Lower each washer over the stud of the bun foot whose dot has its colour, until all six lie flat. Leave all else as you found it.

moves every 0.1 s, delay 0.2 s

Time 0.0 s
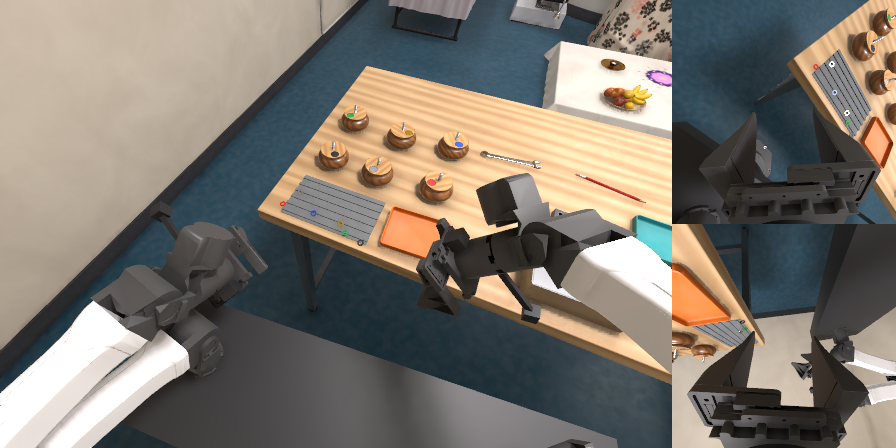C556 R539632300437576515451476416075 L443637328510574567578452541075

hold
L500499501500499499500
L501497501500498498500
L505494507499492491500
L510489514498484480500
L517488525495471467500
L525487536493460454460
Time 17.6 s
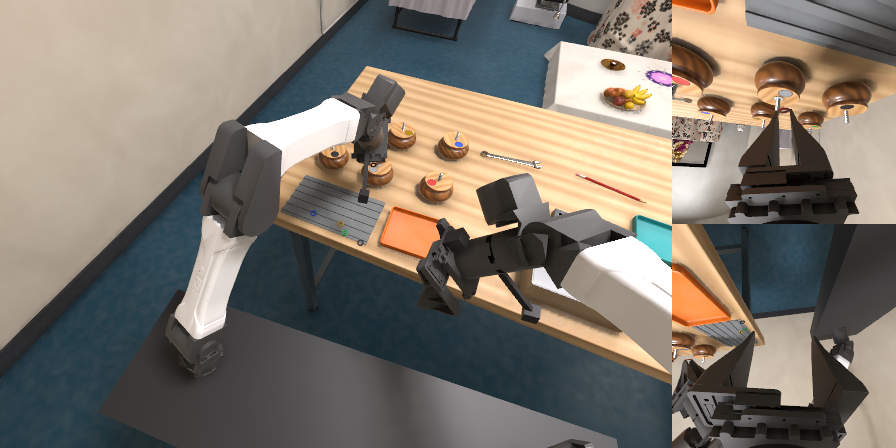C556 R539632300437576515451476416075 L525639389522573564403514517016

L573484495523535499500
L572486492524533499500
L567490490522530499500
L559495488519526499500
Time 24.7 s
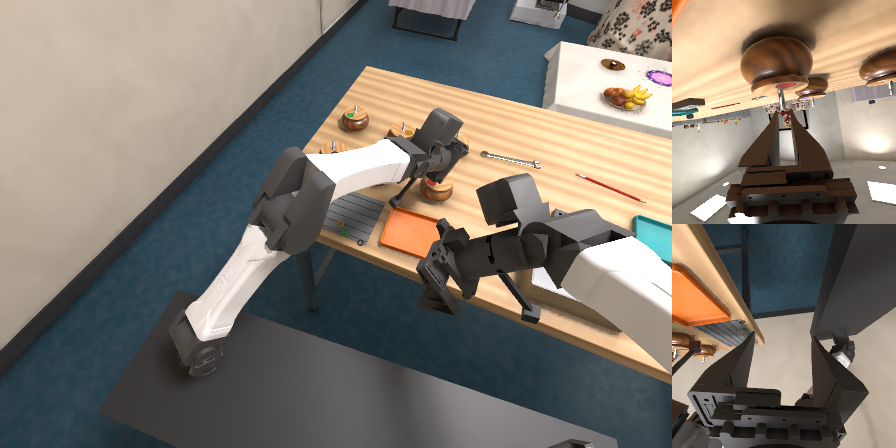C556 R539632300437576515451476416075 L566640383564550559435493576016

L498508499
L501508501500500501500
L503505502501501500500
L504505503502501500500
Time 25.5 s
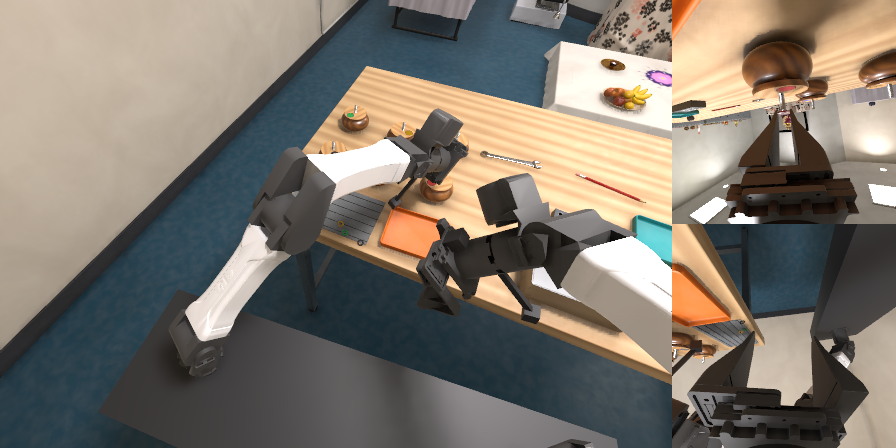C556 R539632300437576515451476416075 L566642383563551558436493576016

hold
hold
L501505501500500501500
L500508500499500501500
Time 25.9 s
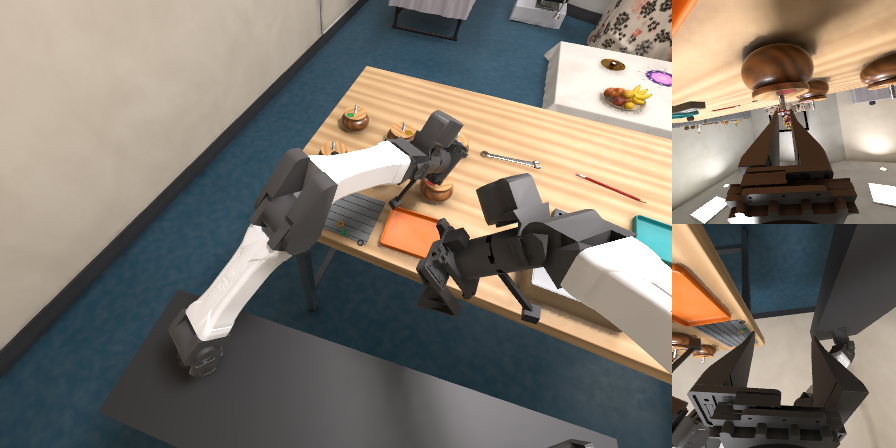C556 R539632300437576515451476416075 L566643383564550559436493576016

L500511500499500502500
L499513499
L499513499499500502500
L499512500499500502510
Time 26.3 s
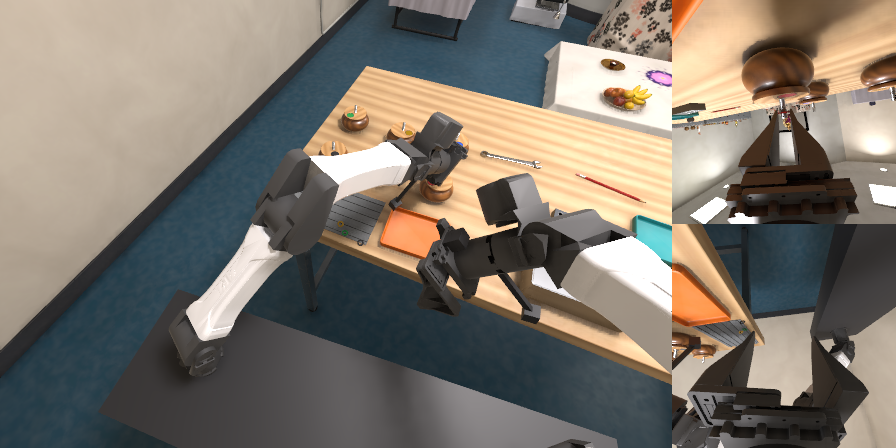C556 R539632300437576515451476416075 L566644383563551558436493576016

L499510501499500502508
hold
hold
hold
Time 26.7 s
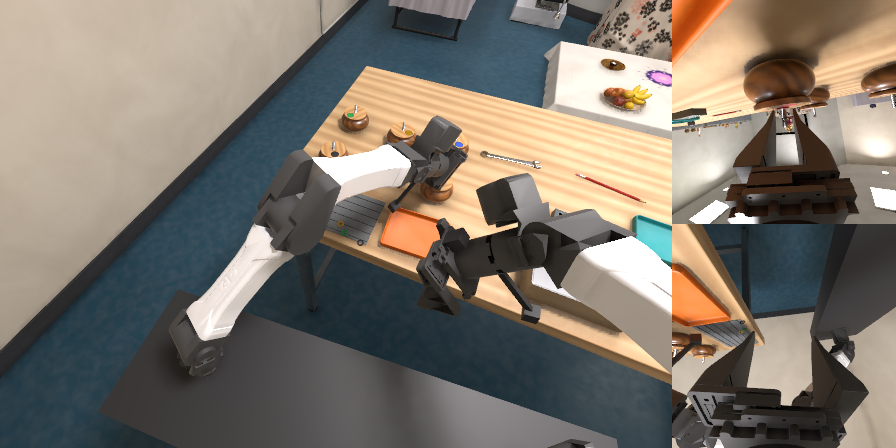C556 R539632300437576515451476416075 L566647383563552558436493576024

hold
L498498498500500500500
L497491497
L494486494499498499500
L488481491497496500500
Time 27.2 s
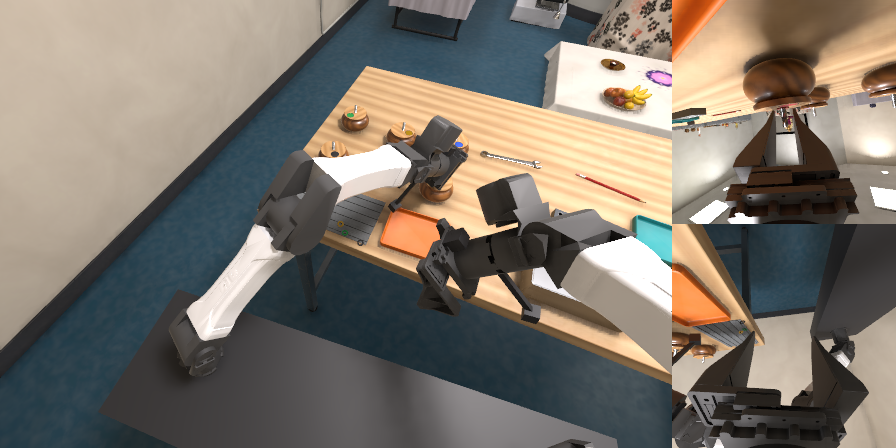C556 R539632300437576515451476416075 L566646383563552558436493576024

L475486482492491502500
L460496471486487505500
L444507459481483508500
L432515450478481511500
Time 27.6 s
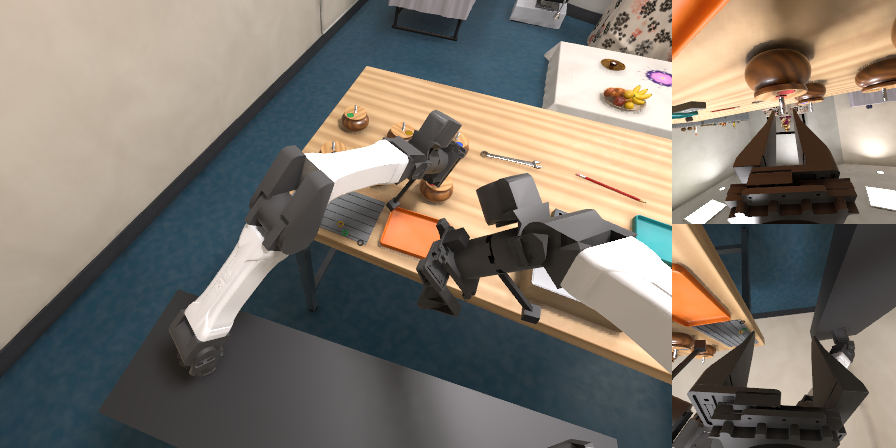C556 R539632300437576515451476416075 L562641380560554559433495574024

L426519446478479512500
L424521445479479513500
L424523445481479513500
L426524446483479512500
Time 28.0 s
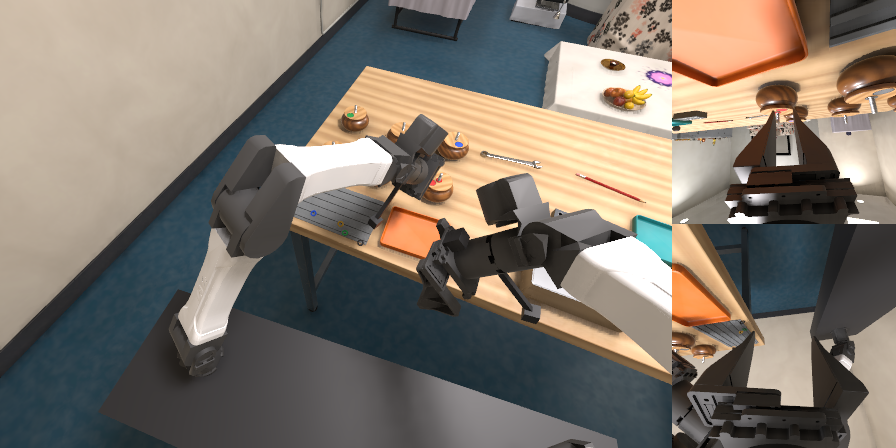C556 R539632300437576515451476416075 L546644367547568556423501564024

L431524450485481512500
L439523455488484510500
L454521467492488507500
L469518478495491504500
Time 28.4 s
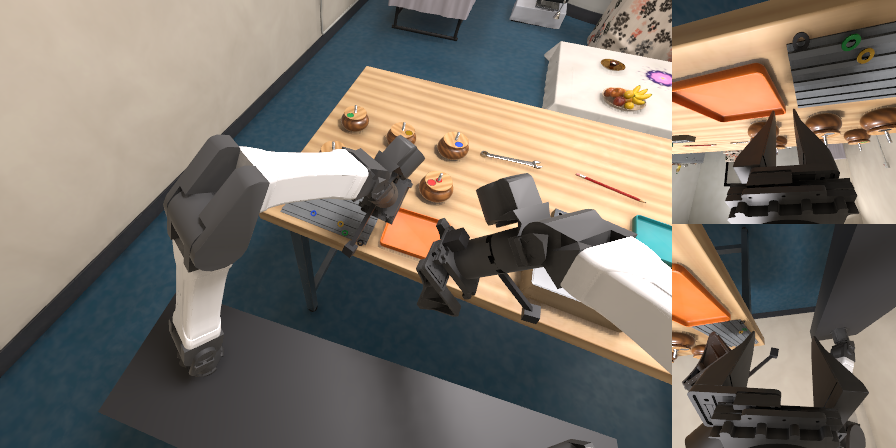C556 R539632300437576515451476416075 L523651350528583549413501548024

L482515488498494502500
L492512495499496501500
hold
L501502502
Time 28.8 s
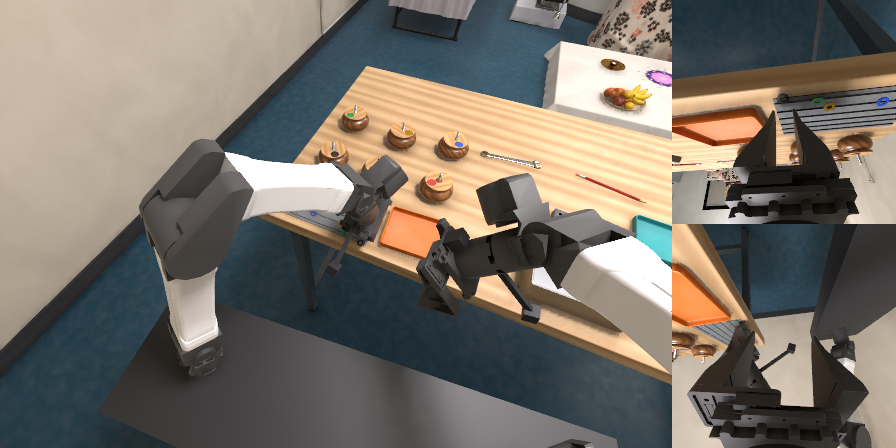C556 R539632300437576515451476416075 L514657343520587545410498543024

hold
hold
L502503501500498499500
L502506500499497499500
L502508500498496499500
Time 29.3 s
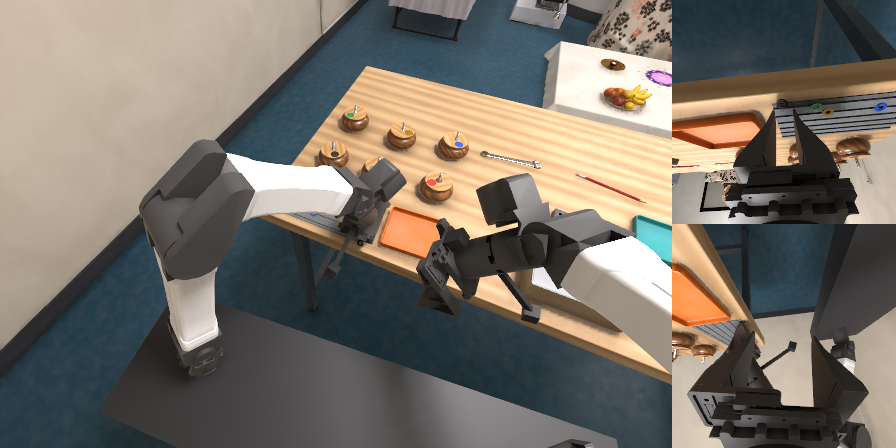C556 R539632300437576515451476416075 L514658343520587546409499542024

L502509500498496499500
L502508501
L503506501499498499500
hold
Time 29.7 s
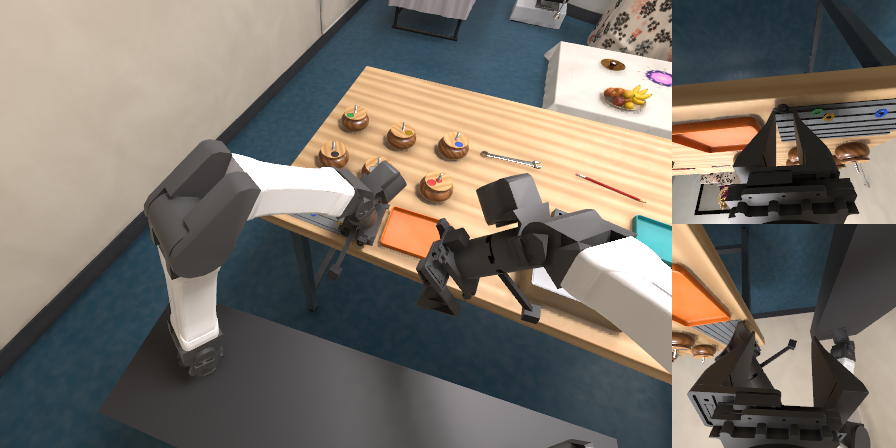C556 R539632300437576515451476416075 L514660343518588544408499540024

hold
L502502501
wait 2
L503502501500498499497
hold
L502502501500498499497
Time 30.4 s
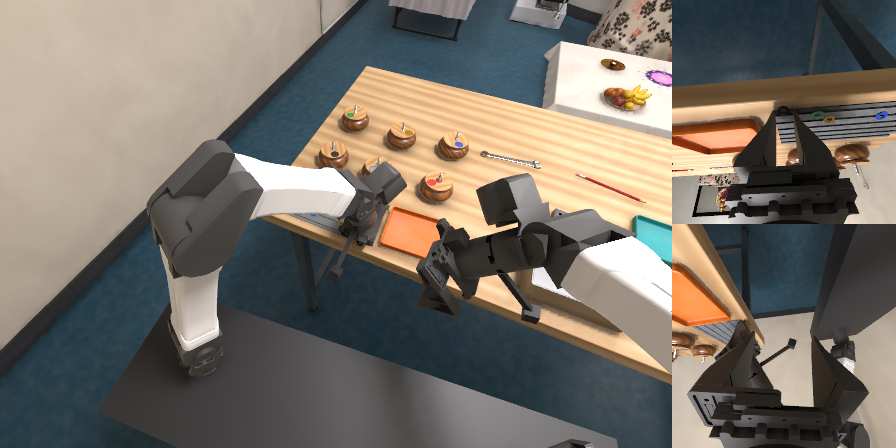C556 R539632300437576515451476416075 L514661343518588544408499539020

hold
L501502502500499499497
hold
hold
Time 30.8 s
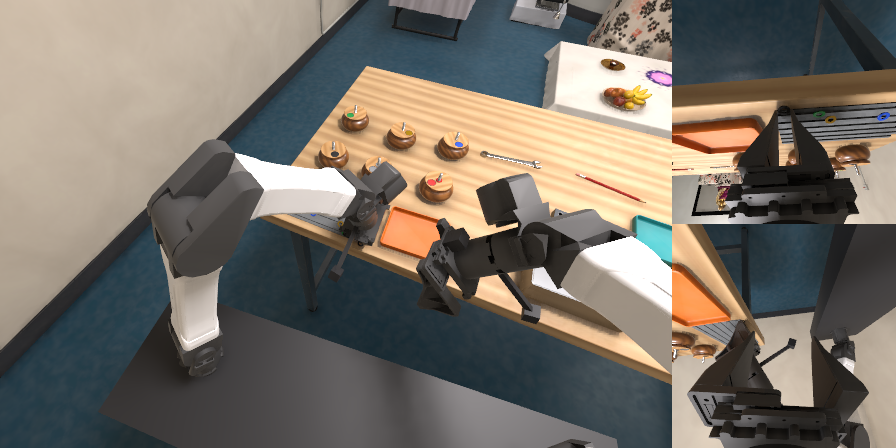C556 R539632300437576515451476416075 L515661343519588544408500539016

L500498501
L500493500500500500500
L499488501499501500500
L498483504499503501500
L496481514498504502500
L495481527498505503500
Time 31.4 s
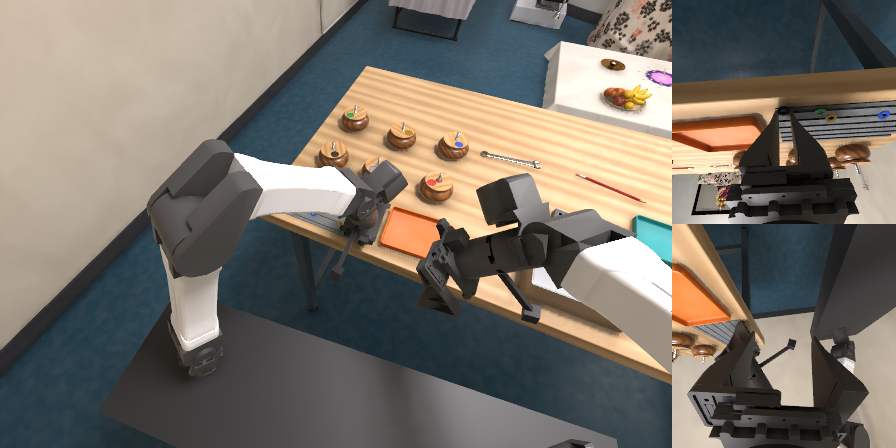C556 R539632300437576515451476416075 L515659343519588544408501539016

L495479546499505502500
L493479560500505501500
L488477569502504500500
L483477573503504500500
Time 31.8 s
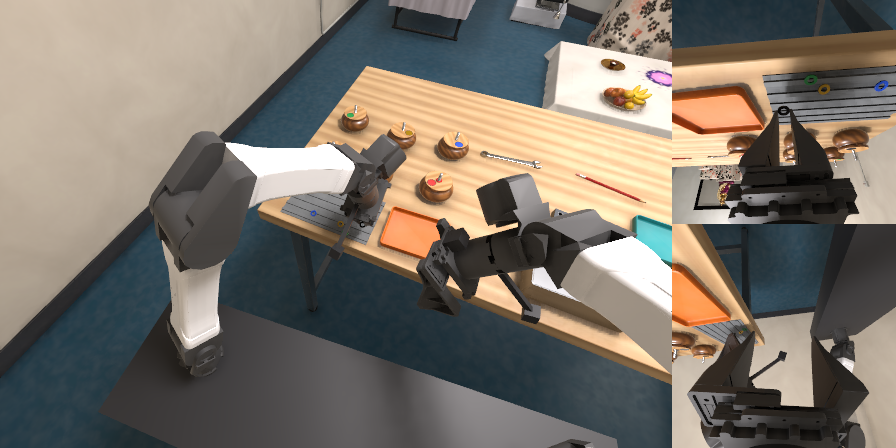C556 R539632300437576515451476416075 L515652354520587545408501540016

L478479573503504500500
L475482574504504500500
L473484571504504500500
L473487567504503501500
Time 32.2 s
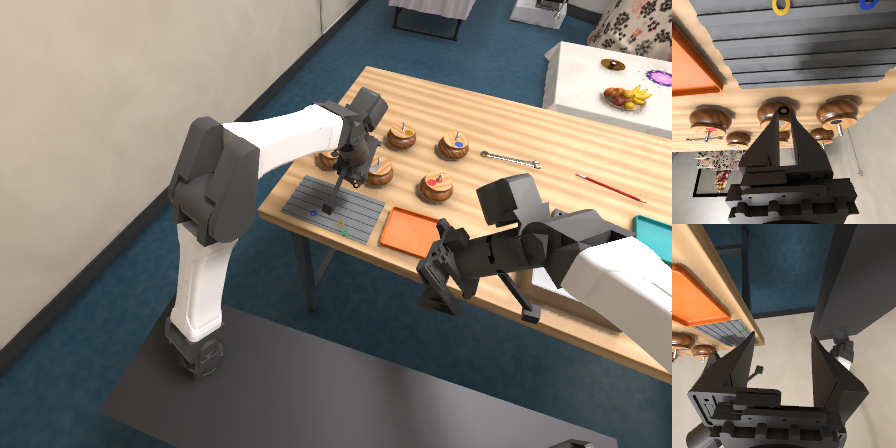C556 R539632300437576515451476416075 L511644378523583550408501539016

L473489559504503501500
L474493551503502501500
L476497540502502501500
L479500531501502501500
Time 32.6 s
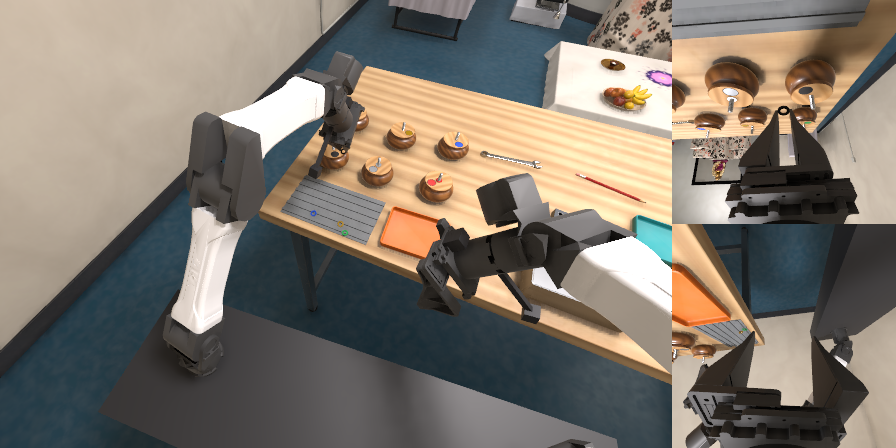C556 R539632300437576515451476416075 L503638401524579557408500539016

L485506520499502502500
L490510511
L495513504
L497512499
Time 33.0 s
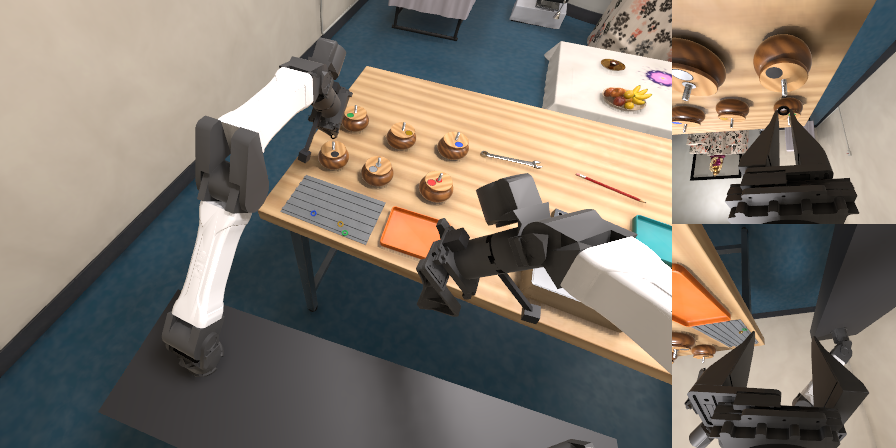C556 R539632300437576515451476416075 L496637413523576560408498538016

L499509498497501501500
hold
hold
hold
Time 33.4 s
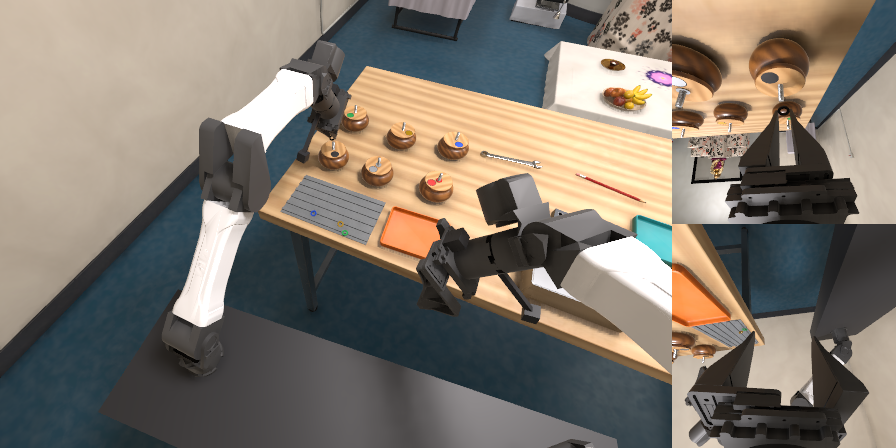C556 R539632300437576515451476416075 L496639413523578559408498539016

L500506498498499500500
L501509499498497499500
L501512499497496498500
L502514499496495498500
L502512501498496498500
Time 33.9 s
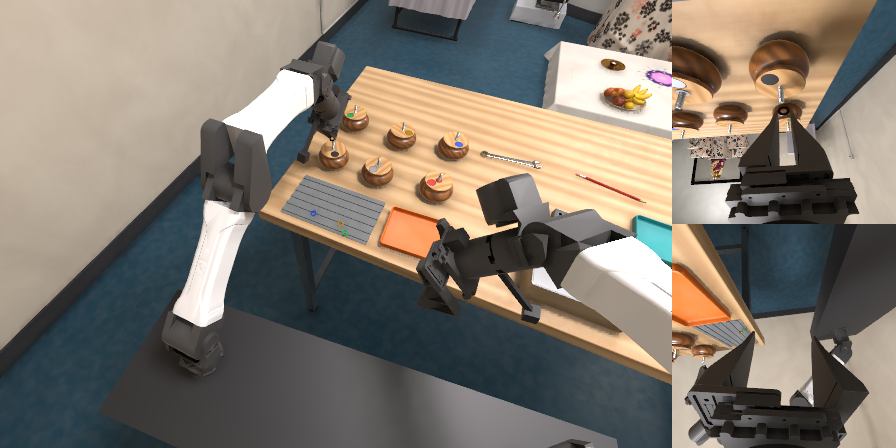C556 R539632300437576515451476416075 L496640413523578558408498538016

L503509503499497498500
L502506504
L502505506501499499500
L502505506502500499500
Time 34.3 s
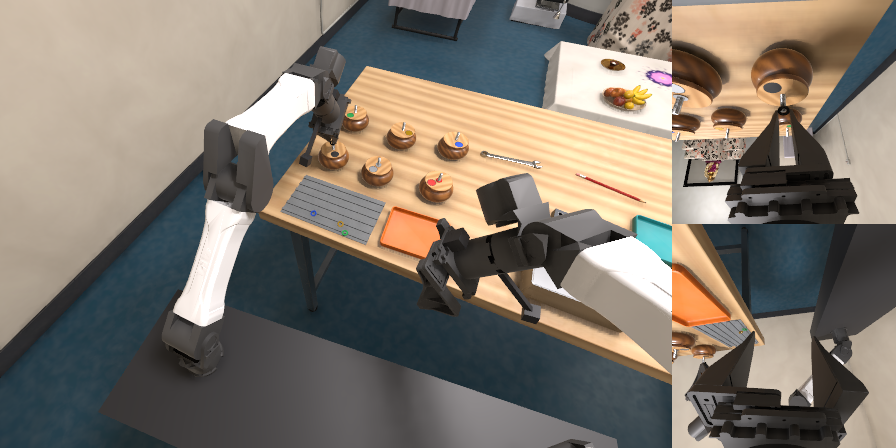C556 R539632300437576515451476416075 L496643413522579557407500536016

L502505505
hold
hold
hold
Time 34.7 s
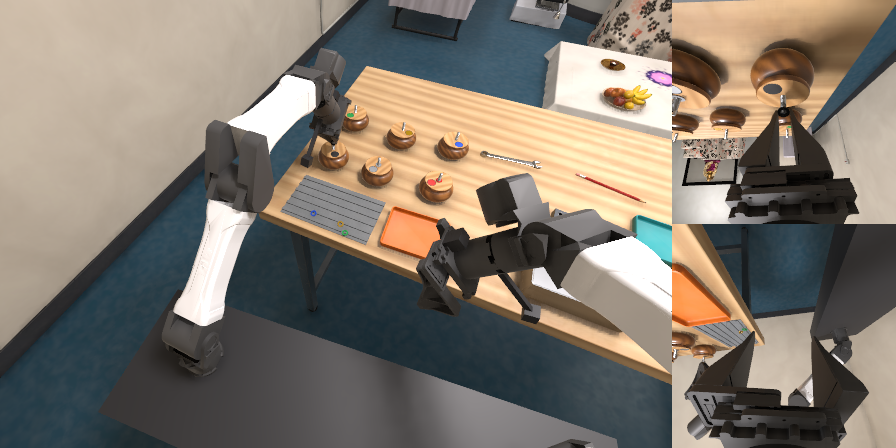C556 R539632300437576515451476416075 L496644414522579557406501535016

L501502503
L501504503500500500500
hold
L501505503
